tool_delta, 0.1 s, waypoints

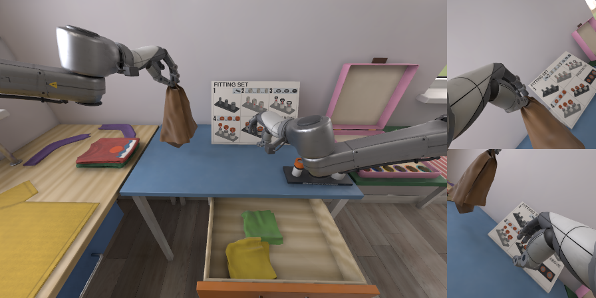R 115 324 483, -17 87 47, -29 -50 82, 40, tips 14 23 134, 26 79 136, 7 79 135, -11 43 71. L -166 158 553, 27 82 50, -39 57 -72, 0, tips 18 -45 133, 26 -60 135, 7 -59 135, -11 -47 60. Base. Head 0 38. Camera 1256, 0 62 79, 100 0 0

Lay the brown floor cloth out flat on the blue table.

R499500500501500500499t500500500i501500500m500500500r500500500 L485506495500520527500t500492497i499505498m499502498r500500500 B500500500 E497502
